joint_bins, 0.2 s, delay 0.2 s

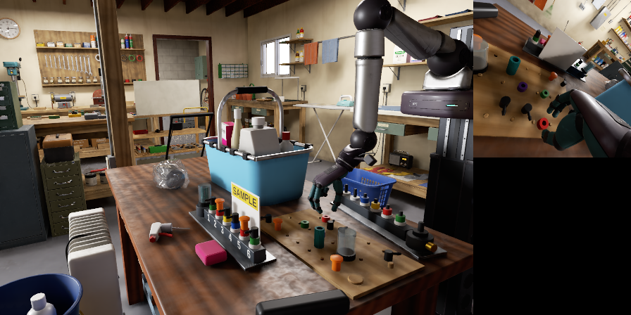R joints 4 72 -1 108 17 -37 1, 504 -53 53, 0 0 -100, 93 -37 0, 32, tips 15 23 125, 24 70 125, 6 70 126, -10 40 66, -21 40 59. Torso joints 846. Base. Camera 1165 652 435, -44 -87 -22, -89 45 -3

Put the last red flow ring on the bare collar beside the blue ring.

127 132 128 125 128 127 128 85 128 128 128 128 128 128 128 128 128 128 128 128 128 128 128 128 128 128 128
